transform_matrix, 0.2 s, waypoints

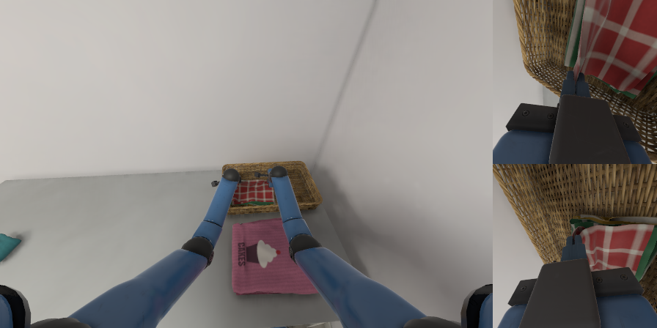R 757 -137 892, 57 4 -82, -82 -6 -57, 2. L 740 77 892, 57 5 -82, -82 -6 -57, 6. Base. Head 0 42. Camera 114 0 1600, 74 0 -67, 0 -100 0
right matrix: 0.070 -0.821 0.566 0.757 -0.998 -0.059 0.038 -0.137 0.002 -0.568 -0.823 0.892; gripper: 0.002
left matrix: 0.077 -0.817 0.571 0.740 -0.997 -0.061 0.047 0.077 -0.004 -0.573 -0.819 0.892; gripper: 0.006
base: 0.000 0.000 0.000
head: -0.001 0.733

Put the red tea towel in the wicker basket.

right matrix: 0.070 -0.816 0.573 0.759 -0.998 -0.059 0.038 -0.136 0.003 -0.575 -0.818 0.890; gripper: 0.000
left matrix: 0.077 -0.817 0.571 0.744 -0.997 -0.061 0.047 0.077 -0.004 -0.573 -0.819 0.891; gripper: 0.005
